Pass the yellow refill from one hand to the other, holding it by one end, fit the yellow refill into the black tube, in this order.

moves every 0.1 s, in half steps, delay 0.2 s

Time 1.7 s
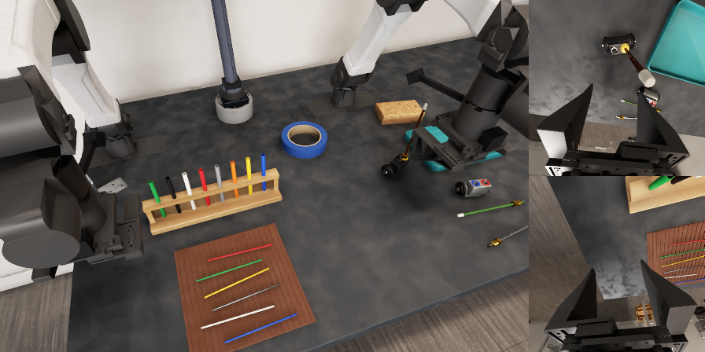C547 R440606316501600501595498530075 L580608362499600500595501532075

hold
L482496489497506504500
L450488473495516507500
L414480447488532510500
L377472414478548510460
L355478388467560513460
L351494375459568511469
L358520382459572513500
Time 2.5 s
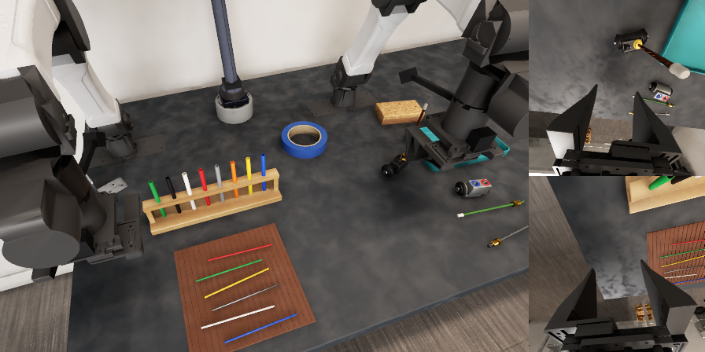C547 R440606316501600501595498531075 L571605356497600494598504520050

L368542394461572512500
L375552403463572512500
L376556410466572510500
L377552414466574510500
L374544407464574510500
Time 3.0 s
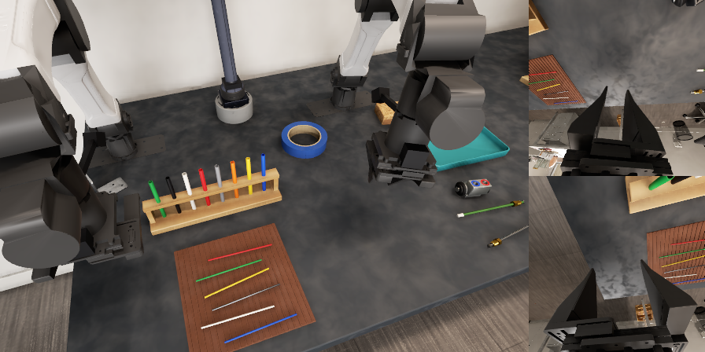C547 R440606316501600501595498530075 L547606340486596478598510481031

L372538407461576512500
L370534407459576511500
L370530407459576513500
L370526407459576513500
L372528409459576513500
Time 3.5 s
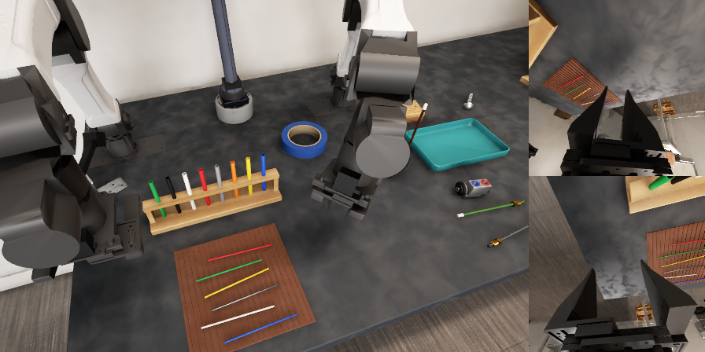C547 R440606316501600501595498530075 L528613330472592471583509445031

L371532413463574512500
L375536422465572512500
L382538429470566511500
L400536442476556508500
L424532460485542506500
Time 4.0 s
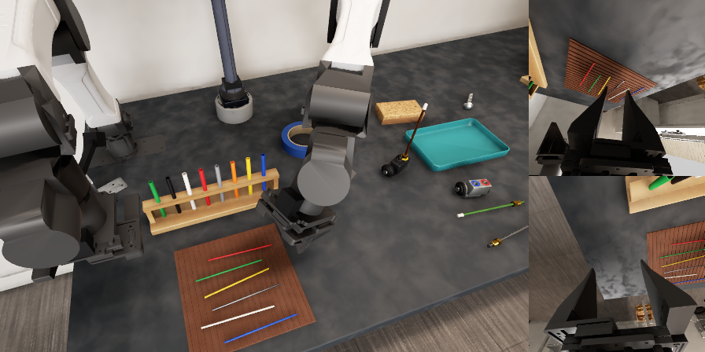C547 R440606316501600501595498530075 L506618316454583469554499416031

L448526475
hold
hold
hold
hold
